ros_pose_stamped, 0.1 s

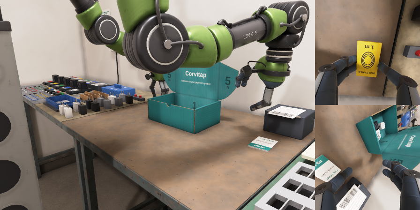R 515 -245 142, 27 65 -71, 27 65 71, 69, tips 0 -44 146, 12 43 147, -12 43 146. L 621 292 33, 0 0 -100, 3 100 0, 45, tips 0 31 145, 12 -31 146, -12 -31 146. Base. Camera -136 -575 299, 63 73 -26, 75 -66 -3
right_pose: {position: {x: 0.5145, y: -0.2450, z: 0.1419}, orientation: {x: 0.182, y: 0.906, z: 0.375, w: 0.075}}
right_gripper: {position: 0.0693}
right_thumb: {thumb_x: 0.0000, thumb_y: -0.0439, thumb_z: 0.1457}
right_index: {index_x: 0.0115, index_y: 0.0425, index_z: 0.1467}
right_middle: {middle_x: -0.0115, middle_y: 0.0427, middle_z: 0.1464}
left_pose: {position: {x: 0.6210, y: 0.2921, z: 0.0327}, orientation: {x: -0.013, y: -1.000, z: -0.002, w: 0.001}}
left_gripper: {position: 0.0449}
left_thumb: {thumb_x: 0.0000, thumb_y: 0.0313, thumb_z: 0.1451}
left_index: {index_x: 0.0115, index_y: -0.0307, index_z: 0.1463}
left_middle: {middle_x: -0.0115, middle_y: -0.0307, middle_z: 0.1462}
base: {forward: 0.0000, left: 0.0000, turn_left: 0.000}

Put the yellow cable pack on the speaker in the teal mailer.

right_pose: {position: {x: 0.5145, y: -0.2451, z: 0.1419}, orientation: {x: 0.182, y: 0.906, z: 0.374, w: 0.075}}
right_gripper: {position: 0.0698}
right_thumb: {thumb_x: 0.0000, thumb_y: -0.0441, thumb_z: 0.1457}
right_index: {index_x: 0.0115, index_y: 0.0429, index_z: 0.1468}
right_middle: {middle_x: -0.0115, middle_y: 0.0430, middle_z: 0.1464}
left_pose: {position: {x: 0.6207, y: 0.2923, z: 0.0769}, orientation: {x: -0.013, y: -1.000, z: -0.002, w: 0.002}}
left_gripper: {position: 0.0303}
left_thumb: {thumb_x: 0.0000, thumb_y: 0.0225, thumb_z: 0.1431}
left_index: {index_x: 0.0115, index_y: -0.0229, index_z: 0.1451}
left_middle: {middle_x: -0.0115, middle_y: -0.0229, middle_z: 0.1450}
base: {forward: 0.0001, left: 0.0000, turn_left: 0.000}
